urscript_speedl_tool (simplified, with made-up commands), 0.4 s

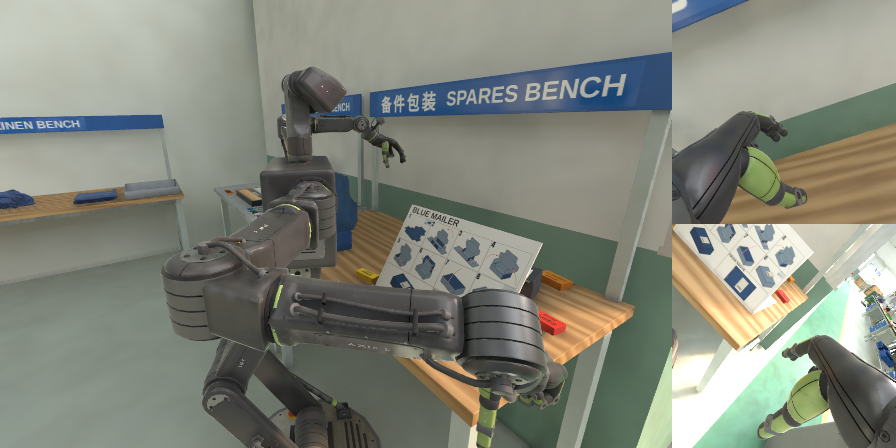R 207 366 331, 6 100 5, 70 -8 71, 96, tips 15 -11 123, 23 100 126, 7 104 126, -10 40 66, -21 39 60. L 250 189 1426, 31 93 -19, -79 14 -59, 78, tips 15 0 124, 24 -93 126, 6 -93 126, -10 -40 66, -21 -39 59. Base. Camera 543, -1 31 95, 100 3 0

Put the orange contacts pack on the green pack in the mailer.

right: speedl(in_tool([0.001, -0.001, -0.001, 0.00, 0.00, 0.00]), a=5)
right: rq_move(0)
right: set_thumb([0.000, 0.000, 0.000])
right: set_index([0.000, 0.000, 0.000])
right: set_middle([0.000, 0.000, 0.000])
right: set_ring([0.000, 0.000, 0.000])
right: set_little([0.000, 0.000, 0.000])
left: speedl(in_tool([-0.001, 0.001, -0.001, 0.00, 0.00, 0.00]), a=5)
left: rq_move(47)
left: set_thumb([0.000, 0.000, 0.000])
left: set_index([0.000, 0.000, 0.000])
left: set_middle([0.000, 0.000, 0.000])
left: set_ring([0.000, 0.000, 0.000])
left: set_little([0.000, 0.000, 0.000])
set_base([-0.031, 0.031, -0.322])
